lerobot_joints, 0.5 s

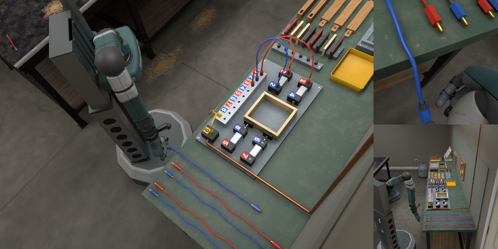R joints 80 52 129 -14 39, 154 -350 771, 33 33 -88, -37 -82 -44, 14, tips 17 26 107, 17 67 107, 6 43 74. Torso joints 694. Base. Camera 327 -1014 2100, -3 50 -87, 96 -22 -16
{"j1.pos": 80.2, "j2.pos": 51.7, "j3.pos": 128.9, "j4.pos": -14.0, "j5.pos": 39.4, "grip.pos": 15, "thumb_x.pos": 17.1, "thumb_y.pos": 26.2, "thumb_z.pos": 106.6, "index_x.pos": 17.4, "index_y.pos": 67.2, "index_z.pos": 107.5, "middle_x.pos": 6.0, "middle_y.pos": 43.1, "middle_z.pos": 74.4, "t1.pos": 694.4, "forward.pos": 0.0, "left.pos": 0.0, "turn_left.pos": 0.0}

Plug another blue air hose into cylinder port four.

{"j1.pos": 78.1, "j2.pos": 53.6, "j3.pos": 127.4, "j4.pos": -14.7, "j5.pos": 39.7, "grip.pos": 15, "thumb_x.pos": 17.1, "thumb_y.pos": 26.0, "thumb_z.pos": 106.7, "index_x.pos": 16.6, "index_y.pos": 67.4, "index_z.pos": 107.8, "middle_x.pos": 6.0, "middle_y.pos": 43.1, "middle_z.pos": 74.5, "t1.pos": 694.4, "forward.pos": 0.0, "left.pos": 0.0, "turn_left.pos": 0.0}
